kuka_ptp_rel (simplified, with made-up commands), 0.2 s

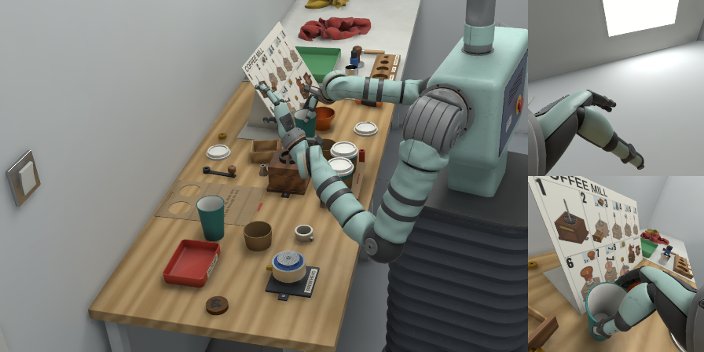R joints 29 28 -17 76 20 -76 119, 603 -337 109, 45 22 -87, 44 -90 0, 69, tips 13 -1 104, 18 80 105, 4 80 105. L joints 11 13 -22 109 43 23 -39, 504 94 371, 93 -36 2, -1 -9 -100, 81, tips 13 10 103, 18 -89 104, 3 -90 105. Torso joints 357. Base. Camera -322 1490 1182, 44 -72 -54, -87 -48 -6

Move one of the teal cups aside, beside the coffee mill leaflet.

R: GRIP(65.3)
L: PTP_REL {A1 3.72, A2 -1.17, A3 2.87, A4 -4.06, A5 -0.25, A6 -19.79, A7 17.35}
